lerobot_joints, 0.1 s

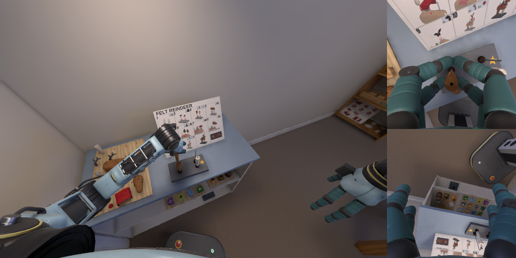R joints 123 108 -117 135 -93 100 75, 303 -381 305, 0 1 -100, -71 71 1, 112, tips 19 -66 131, 19 66 131, -19 66 131, -19 -66 131. L joints 22 27 -38 115 17 -98 140, 482 149 185, 40 6 -91, 12 -99 -1, 0, tips 19 9 128, 19 -5 126, -19 -14 130, -19 15 130. Torso joints 787. Base. Camera 131 10 727, 67 10 -73, 14 -99 0
{"right_j1.pos": 123.2, "right_j2.pos": 107.9, "right_j3.pos": -116.5, "right_j4.pos": 135.5, "right_j5.pos": -92.7, "right_j6.pos": 100.4, "right_j7.pos": 74.7, "right_grip.pos": 100, "right_thumb_x.pos": 18.6, "right_thumb_y.pos": -65.9, "right_thumb_z.pos": 131.1, "right_index_x.pos": 18.6, "right_index_y.pos": 65.8, "right_index_z.pos": 131.2, "right_middle_x.pos": -18.6, "right_middle_y.pos": 65.8, "right_middle_z.pos": 131.2, "right_ring_x.pos": -18.6, "right_ring_y.pos": -65.7, "right_ring_z.pos": 131.2, "left_j1.pos": 22.4, "left_j2.pos": 26.6, "left_j3.pos": -38.3, "left_j4.pos": 114.9, "left_j5.pos": 17.3, "left_j6.pos": -98.2, "left_j7.pos": 139.9, "left_grip.pos": 0, "left_thumb_x.pos": 18.6, "left_thumb_y.pos": 9.1, "left_thumb_z.pos": 127.7, "left_index_x.pos": 18.6, "left_index_y.pos": -5.1, "left_index_z.pos": 126.5, "left_middle_x.pos": -18.6, "left_middle_y.pos": -14.4, "left_middle_z.pos": 130.0, "left_ring_x.pos": -18.6, "left_ring_y.pos": 14.6, "left_ring_z.pos": 130.0, "t1.pos": 787.0, "forward.pos": 0.0, "left.pos": 0.0, "turn_left.pos": 0.0}

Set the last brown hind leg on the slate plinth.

{"right_j1.pos": 123.2, "right_j2.pos": 107.9, "right_j3.pos": -116.5, "right_j4.pos": 135.5, "right_j5.pos": -92.7, "right_j6.pos": 100.4, "right_j7.pos": 74.7, "right_grip.pos": 100, "right_thumb_x.pos": 18.6, "right_thumb_y.pos": -65.8, "right_thumb_z.pos": 131.2, "right_index_x.pos": 18.6, "right_index_y.pos": 65.7, "right_index_z.pos": 131.2, "right_middle_x.pos": -18.6, "right_middle_y.pos": 65.7, "right_middle_z.pos": 131.2, "right_ring_x.pos": -18.6, "right_ring_y.pos": -65.7, "right_ring_z.pos": 131.2, "left_j1.pos": 19.3, "left_j2.pos": 27.0, "left_j3.pos": -40.2, "left_j4.pos": 111.1, "left_j5.pos": 14.7, "left_j6.pos": -91.4, "left_j7.pos": 140.5, "left_grip.pos": 0, "left_thumb_x.pos": 18.6, "left_thumb_y.pos": 8.1, "left_thumb_z.pos": 127.9, "left_index_x.pos": 18.6, "left_index_y.pos": -3.1, "left_index_z.pos": 125.6, "left_middle_x.pos": -18.6, "left_middle_y.pos": -3.0, "left_middle_z.pos": 125.5, "left_ring_x.pos": -18.6, "left_ring_y.pos": 3.2, "left_ring_z.pos": 125.5, "t1.pos": 787.1, "forward.pos": 0.0, "left.pos": 0.0, "turn_left.pos": 0.0}
